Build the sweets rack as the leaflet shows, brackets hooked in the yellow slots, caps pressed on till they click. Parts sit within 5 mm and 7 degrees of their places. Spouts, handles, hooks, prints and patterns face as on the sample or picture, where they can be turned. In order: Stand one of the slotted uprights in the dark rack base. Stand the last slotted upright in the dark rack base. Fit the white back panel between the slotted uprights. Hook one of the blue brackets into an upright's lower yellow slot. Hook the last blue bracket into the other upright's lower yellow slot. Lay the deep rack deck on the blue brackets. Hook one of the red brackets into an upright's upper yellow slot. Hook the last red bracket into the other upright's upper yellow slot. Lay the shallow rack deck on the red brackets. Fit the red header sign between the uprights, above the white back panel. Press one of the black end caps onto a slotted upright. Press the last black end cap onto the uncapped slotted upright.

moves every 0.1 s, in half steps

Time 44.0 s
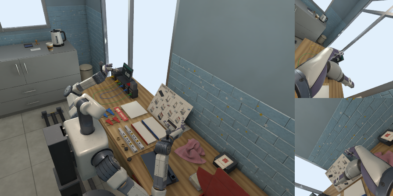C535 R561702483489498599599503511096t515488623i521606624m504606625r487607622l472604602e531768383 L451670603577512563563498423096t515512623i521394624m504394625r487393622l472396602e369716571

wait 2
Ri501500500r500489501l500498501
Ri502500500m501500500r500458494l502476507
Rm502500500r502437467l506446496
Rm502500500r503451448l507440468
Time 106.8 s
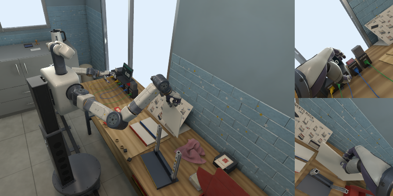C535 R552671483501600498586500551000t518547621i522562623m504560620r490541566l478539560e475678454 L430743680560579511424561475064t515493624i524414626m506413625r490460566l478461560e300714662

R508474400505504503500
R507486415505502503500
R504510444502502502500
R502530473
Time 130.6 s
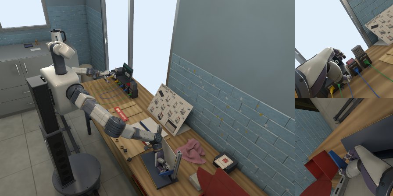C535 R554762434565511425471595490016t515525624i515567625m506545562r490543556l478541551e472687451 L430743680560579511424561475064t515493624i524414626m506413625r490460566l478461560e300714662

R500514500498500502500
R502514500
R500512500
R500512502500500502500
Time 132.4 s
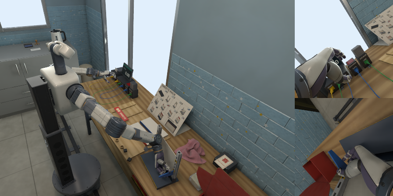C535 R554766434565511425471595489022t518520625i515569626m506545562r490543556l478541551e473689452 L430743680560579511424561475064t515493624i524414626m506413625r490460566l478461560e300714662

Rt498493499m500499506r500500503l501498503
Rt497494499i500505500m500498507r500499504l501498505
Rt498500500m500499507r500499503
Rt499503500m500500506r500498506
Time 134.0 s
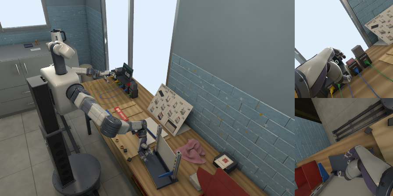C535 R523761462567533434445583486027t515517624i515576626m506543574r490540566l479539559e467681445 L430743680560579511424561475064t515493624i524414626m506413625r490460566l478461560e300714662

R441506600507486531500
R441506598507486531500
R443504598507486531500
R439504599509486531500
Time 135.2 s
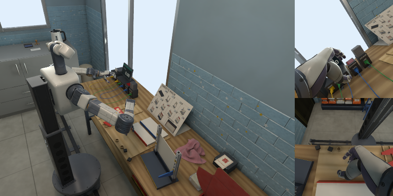C535 R486765522547582467412540473027t515517624i515576626m506543574r490540566l479539559e483697469 L430743680560579511424561475064t515493624i524414626m506413625r490460566l478461560e300714662

R438502593514482530500
R438502593514480528500
R436504593514480528500
R435504591516480527500
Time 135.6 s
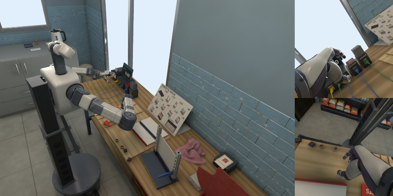C535 R472765541534592481410526464027t515517624i515576626m506543574r490540566l479539559e487703483 L430743680560579511424561475064t515493624i524414626m506413625r490460566l478461560e300714662

R437502591516480529500
R437502591516478529500
R435502591516478527500e502528579
R435502591516476527500e499526580
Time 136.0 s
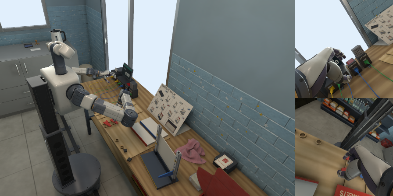C535 R459766560517598496413513453027t515517624i515576626m506543574r490540566l479539559e488710498 L430743680560579511424561475064t515493624i524414626m506413625r490460566l478461560e300714662

R435502591516476527500e495526581
R435502591518476527500
R435502589518476525500
R434502592518474527500
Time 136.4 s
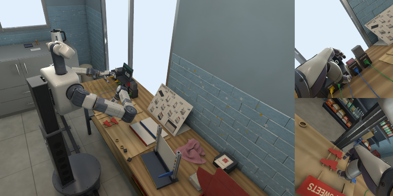C535 R445767580498600509421504439027t515517624i515576626m506543574r490540566l479539559e486716515 L430743680560579511424561475064t515493624i524414626m506413625r490460566l478461560e300714662

R435502589516474527500
R437504587516474525500
R443510579515478521500
R452518565514482518500
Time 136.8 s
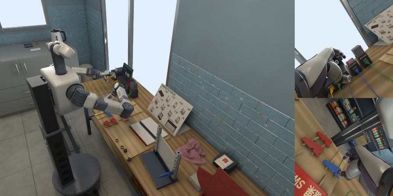C535 R432768597479596517432498426027t515517624i515576626m506543574r490540566l479539559e479721532 L430743680560579511424561475064t515493624i524414626m506413625r490460566l478461560e300714662

R471532539508488511500
R489536515
R498524502
hold
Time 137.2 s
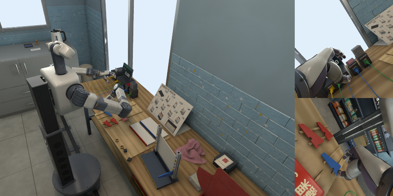C535 R429773601475595518435498424027t515517624i515576626m506543574r490540566l479539559e475725536 L430743680560579511424561475064t515493624i524414626m506413625r490460566l478461560e300714662

hold
hold
R502526500e500502498
R504550499
R502558500
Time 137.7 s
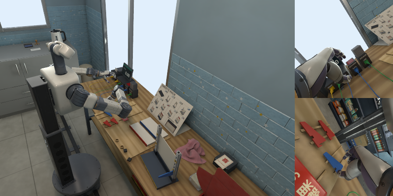C535 R430778600476595518435498424027t515517624i515576626m506543574r490540566l479539559e475725536 L430743680560579511424561475064t515493624i524414626m506413625r490460566l478461560e300714662

R500550500
R500530502
R500512500
hold
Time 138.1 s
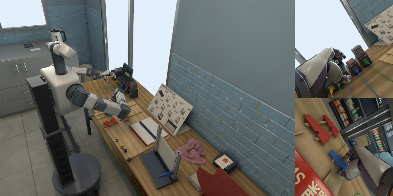C535 R430785601476595518435498424027t515517624i515576626m506543574r490540566l479539559e473728536 L430743680560579511424561475064t515493624i524414626m506413625r490460566l478461560e300714662

hold
Rt500505500i500495500
hold
Ri500495500
Rt500504500i500495500
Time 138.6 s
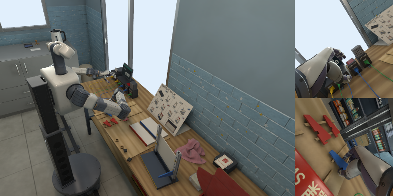C535 R430785600476595518435498424020t515522624i515571626m506543574r490540566l479539559e473728536 L430743680560579511424561475064t515493624i524414626m506413625r490460566l478461560e300714662

Ri500495500
Rt500504500i500494500
Rt500503500i500496499
Rt500509498i501491497m500500498r500500498l500500498
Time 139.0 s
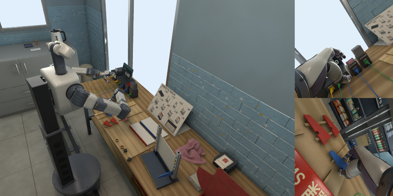C535 R430785600476595518435498424017t515523625i515568626m506543574r490540566l479539559e473728536 L430743680560579511424561475064t515493624i524414626m506413625r490460566l478461560e300714662

Rt501515496i502486495m500500497r500500497
Rt501516496i502486496m500500497r500500497l501500497
Rt501516496i502485496m500500497r500500497
Rm500500497r500500497l501501498
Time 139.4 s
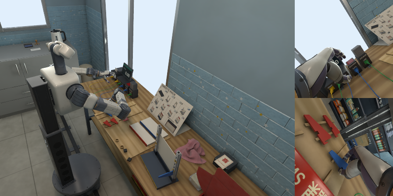C535 R430785600476595518435498424015t515525624i516567625m507543570r490540562l479539556e473728536 L430743680560579511424561475064t515493624i524414626m506413625r490460566l478461560e300714662

Rm500500497r500500497l500500498
Rm500500497r500500497l500500498
hold
R500496500m500500497r500501497l500501498
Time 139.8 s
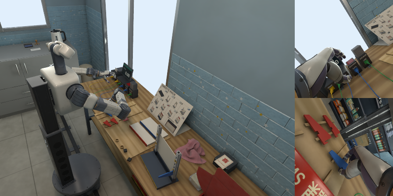C535 R430785600476595518435498424015t515525624i515567625m507543566r490540559l479539554e473728536 L430743680560579511424561475064t515493624i524414626m506413625r490460566l478461560e300714662

R500474500
R504450497500502500500
R516436478499508494500m500501498r500501499l500501499
R532438457499514488500
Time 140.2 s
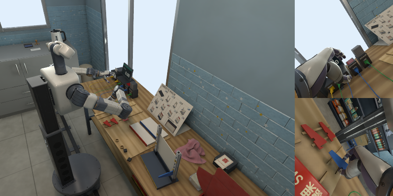C535 R432775598479596519432500426016t515525624i515567625m507544563r490541557l478541552e476725534 L430743680560579511424561475064t515493624i524414626m506413625r490460566l478461560e300714662

R549456432498522480500
R558474416497526476500t502515496r500501499l500501499e542466407
R563486411494528473500
R561490413492528473500
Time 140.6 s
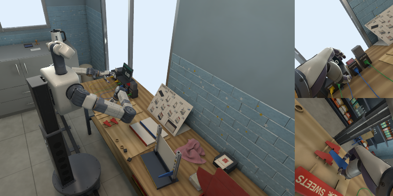C535 R444770581499598519421511439016t516525624i515567625m507544563r490542556l478542551e484719517 L430743680560579511424561475064t515493624i524414626m506413625r490460566l478461560e300714662

R560492416492530473500
R558490416492530473500
R558490416492528473500
R560490418490528473500
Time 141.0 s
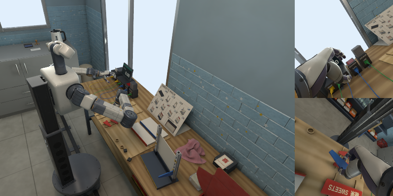C535 R457768564521597512414524456016t516525624i515567625m507544563r490542556l478542551e487712498 L430743680560579511424561475064t515493624i524414626m506413625r490460566l478461560e300714662

R559492420490528473500
R557492422488528474500
R555494423488528472500
R553494423488526472500
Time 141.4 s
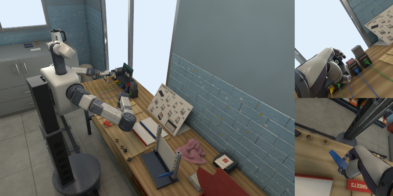C535 R469766548540592498412538471016t516525624i515567625m507544563r490542556l478542551e486706483 L430743680560579511424561475064t515493624i524414626m506413625r490460566l478461560e300714662

R553494423488526472500
R554492425486526472500
R552494428486526472500
R553494430486526472500
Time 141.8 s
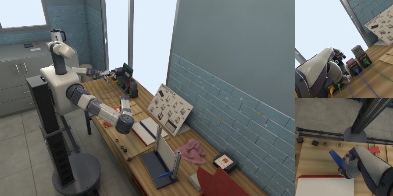C535 R480764532555582482416552482016t516525624i515567625m507544563r490542556l478542551e483700472 L430743680560579511424561475064t515493624i524414626m506413625r490460566l478461560e300714662

R551496430486526472500
R549496432486524472500
R549496432486524470500
R549496434486524470500
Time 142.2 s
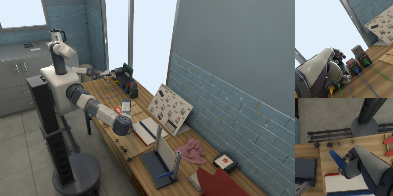C535 R491763517565567464426566490016t516525624i515567625m507544563r490542556l478542551e480696464 L430743680560579511424561475064t515493624i524414626m506413625r490460566l478461560e300714662

R548496435484524471500
R548496435484522471500
R546498437484522471500
R546498437483522469500
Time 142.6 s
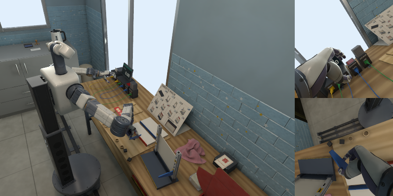C535 R501762503569548446439579493016t516525624i515567625m507544563r490542556l478542551e478694459 L430743680560579511424561475064t515493624i524414626m506413625r490460566l478461560e300714662

R546498437483520469500
R544498440486520470500
R544498440485520468500
R545500441483520469500
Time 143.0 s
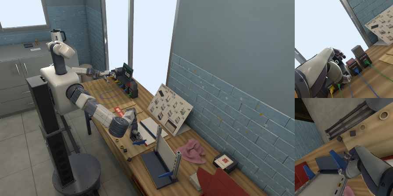C535 R510760490569526432457590491016t516525624i515567625m507544563r490542556l478542551e476693457 L430743680560579511424561475064t515493624i524414626m506413625r490460566l478461560e300714662

R554504454484516473500e506502509
R562510475490512480500t500515496m500501500r499501500
R561512497495506487500
R547512510
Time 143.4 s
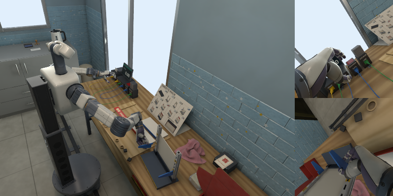C535 R521762486566513426468594487016t515525624i515567625m507545563r490543556l478542551e478694460 L430743680560579511424561475064t515493624i524414626m506413625r490460566l478461560e300714662

R527506513500500500500
hold
R500500502500500500500
hold
hold
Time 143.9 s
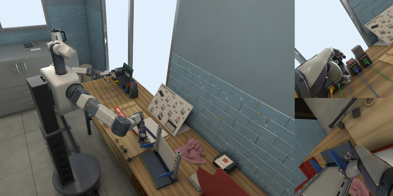C535 R524762487565513425467594487016t515525624i515567625m507545563r490543556l478542551e479696462 L430743680560579511424561475064t515493624i524414626m506413625r490460566l478461560e300714662

R502500498
R505498497
R509498496500502498500
R512498498
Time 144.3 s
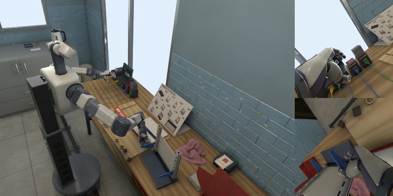C535 R525762486565512425468594487016t515525624i515567625m507545563r490543556l478542551e479696462 L430743680560579511424561475064t515493624i524414626m506413625r490460566l478461560e300714662

R511500502
R511500504
R511500504
R511500506
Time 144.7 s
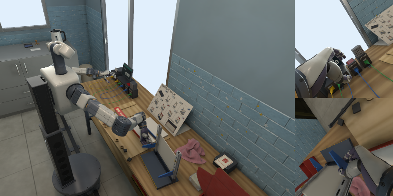C535 R527762487565512425468594487016t515525624i515567625m507545563r490543556l478542551e479696463 L430743680560579511424561475064t515493624i524414626m506413625r490460566l478461560e300714662

R511500506
R509500506
hold
hold
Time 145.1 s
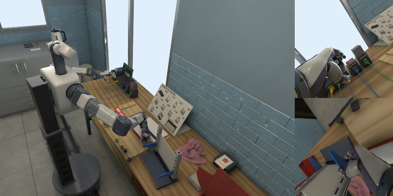C535 R529762488565512425468594487016t515525624i515567625m507545563r490543556l478542551e480697464 L430743680560579511424561475064t515493624i524414626m506413625r490460566l478461560e300714662

hold
hold
R500502500498500500500
R500506500
R500510500
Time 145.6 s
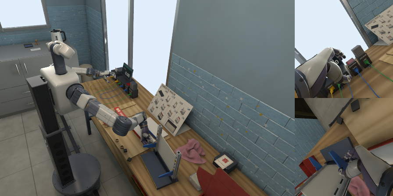C535 R529763488565512425468594487016t515525624i515567625m507545563r490543556l478542551e480697464 L430743680560579511424561475064t515493624i524414626m506413625r490460566l478461560e300714662

R500512500500500502500t502515496
R500514500
R500514500498500502500
R500512500
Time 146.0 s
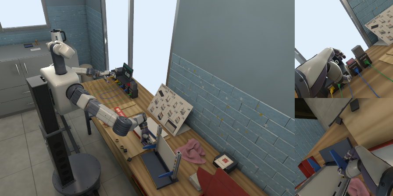C535 R528765488565512425467593486016t518525624i515567625m507545563r490543556l478542551e480698465 L430743680560579511424561475064t515493624i524414626m506413625r490460566l478461560e300714662

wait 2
Rt497516496
R502502500
Rt497514497i502488497
Rt498506499i501494499
Rt500499500i500501500
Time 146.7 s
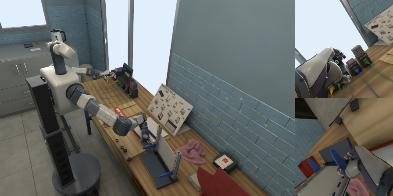C535 R528766488565512425467593486017t519523624i515566625m507545563r490543556l478542551e480699466 L429743680560579511424561475064t515493624i524414626m506413625r490460566l478461560e300714662

Rt500498500i500503500
Rt500496500i500505500
Rt498488500i500514500m500499504r500499502l500499501
Rt496474499i500524500m500499506r500498506l501498505
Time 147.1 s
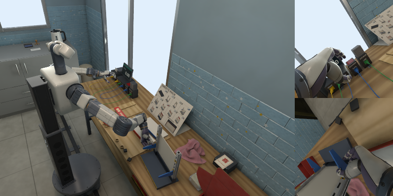C535 R529766488565512425467593486027t519517624i515574625m507545564r490543556l478542551e480699466 L430743680560579511424561475064t515493624i524414626m506413625r490460566l478461560e300714662

Rt496467497i500532498m500500506r500499504l501499504
Rt498478498i500523498m500500506r501497504l501498504
Rt499491499m500499505r501498504l501498503
hold
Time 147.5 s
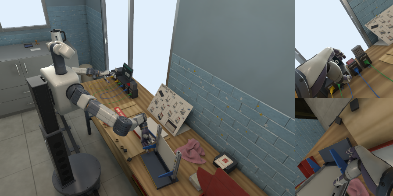C535 R529766488565512425467593486073t515487623i515605624m507544572r490539563l479539557e480699466 L430743680560579511424561475064t515493624i524414626m506413625r490460566l478461560e300714662

Rm500500502r500500502l500500502
Rr499501502
Rl500500501
Rl500500501
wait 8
R486498513
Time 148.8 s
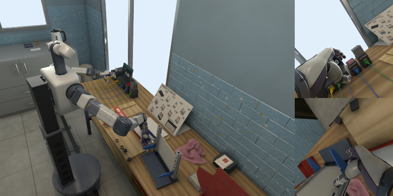C535 R529766488565512425467593486072t515487623i515606624m507544574r490540566l478539559e480699466 L430743680560579511424561475064t515493624i524414626m506413625r490460566l478461560e300714662

R469492529
R444478524502502500500
R427462501504504499500
R440464494510512498500
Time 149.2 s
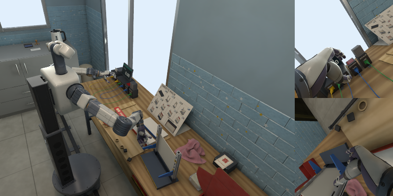C535 R519762491564513424467594488072t515487623i515606624m507544574r490540566l478539559e480698464 L430743680560579511424561475064t515493624i524414626m506413625r490460566l478461560e300714662

R471480508519520494500
R501498526525528493500
R514506536527530492500
R517506539525530493500
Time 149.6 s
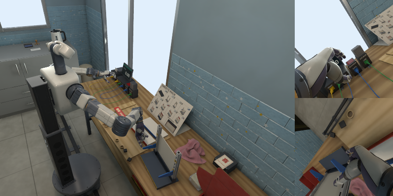C535 R516760495551523417471595508072t515487623i515606624m507544574r490540566l478539559e480696463 L430743680560579511424561475064t515493624i524414626m506413625r490460566l478461560e300714662

R516506537527530492500
R516504536527530492500
R516504536527528492500
R516506536527528492500
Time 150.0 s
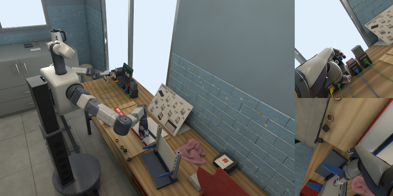C535 R518762502535536414480593531072t515487623i515606624m507544574r490540566l478539559e481698466 L430743680560579511424561475064t515493624i524414626m506413625r490460566l478461560e300714662

R516506536527528492500
R516504536527530492500
R514504536527528492500
R516504537527528490500
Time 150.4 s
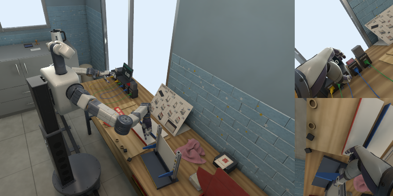C535 R521763509520551416493586550072t515487623i515606624m507544574r490540566l478539559e482698468 L430743680560579511424561475064t515493624i524414626m506413625r490460566l478461560e300714662

R516504537527530490500e502494502
R516504537529530492500
R516502537529530492500
R514502538527528490500
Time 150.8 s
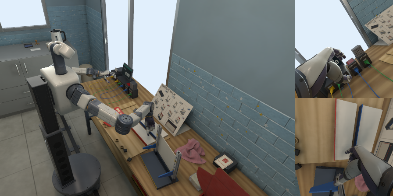C535 R523765517507565425510575566072t515487623i515606624m507544574r490540566l478539559e482698468 L430743680560579511424561475064t515493624i524414626m506413625r490460566l478461560e300714662

R514504538527528490500
R515504540527528492500
R515504540527530492500
R515502540527530490500
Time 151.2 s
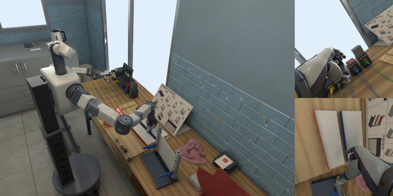C535 R526766526497578437529561574072t515487623i515606624m507544574r490540566l478539559e482699469 L430743680560579511424561475064t515493624i524414626m506413625r490460566l478461560e300714662

R515502540527530490500
R515502542527528490500
R515502544527528490500
R513502544527528490500
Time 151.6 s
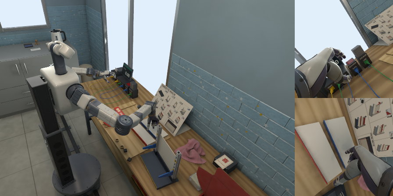C535 R529767535492588454548544576072t515487623i515606624m507544574r490540566l478539559e482700469 L430743680560579511424561475064t515493624i524414626m506413625r490460566l478461560e300714662

R514500546529530490500
R514502548529530490500
R514500548527528490500
R515500550527528490500
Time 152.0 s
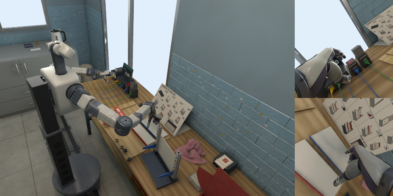C535 R532767545490596473565526571072t515487623i515606624m507544574r490540566l478539559e482702469 L430743680560579511424561475064t515493624i524414626m506413625r490460566l478461560e300714662

R515500552527528490500
R513506550527528490500
R512514547523524491500
R507528531517518494500
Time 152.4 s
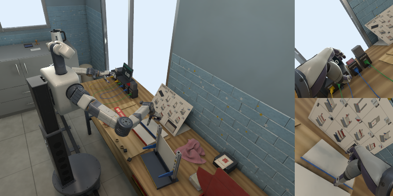C535 R535768556493599492579510560072t515487623i515606624m507544574r490540566l478539559e481705471 L430743680560579511424561475064t515493624i524414626m506413625r490460566l478461560e300714662

R503540516
R501534504
R502518500500500498500
hold
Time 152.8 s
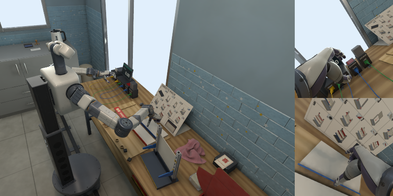C535 R535774558495600496582507558072t515487623i515606624m507544574r490540566l478539559e481709473 L430743680560579511424561475064t515493624i524414626m506413625r490460566l478461560e300714662

hold
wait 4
Ri500501500
Rt500495498i501507497m499502509r500500503l501500501
Rt498487493i503515492m498520531r499505523l501499510
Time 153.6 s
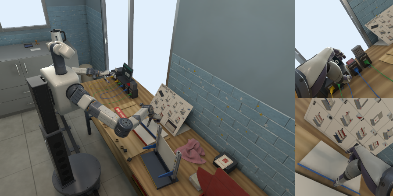C535 R535774558495600496581506558078t515484622i516610622m506545581r490540569l479538560e481709473 L430743680560579511424561475064t515493624i524414626m506413625r490460566l478461560e300714662

Rt500481487i505519487m497557539r496537546l498515537
Rt501483486i505517486m499579521r496576538l493555542
Rt501489490i503510491m500559503r499581511l488580515
Rm500529493l493564489
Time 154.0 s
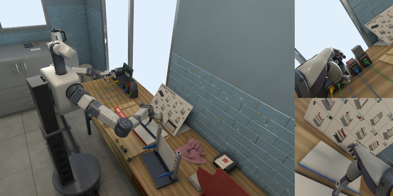C535 R535774558495600496581506558096t515464607i521629607m504623612r487619611l470605600e481709473 L430743680560579511424561475064t515493624i524414626m506413625r490460566l478461560e300714662

Rm500511495r502521490l499531482
Rl501511490
R500506500t500506506i500491508m500492508r500491508l502498502
R500518500t500512510i500488510m500489510r500489510l502496504
